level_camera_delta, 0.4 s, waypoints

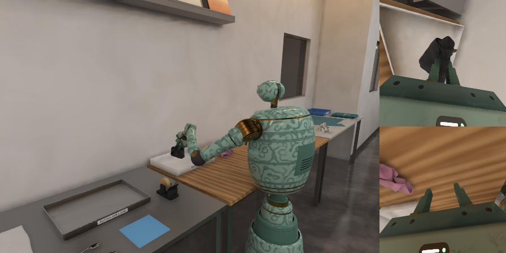R 469 563 1818, -23 97 -12, 66 7 -75, 54. L -90 531 1668, -44 75 49, -50 -66 56, 16. Base. Camera 706, 0 22 98, 100 1 0

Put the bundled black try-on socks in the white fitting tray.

R500499500500500500500 L460500510511495509493 B501500500
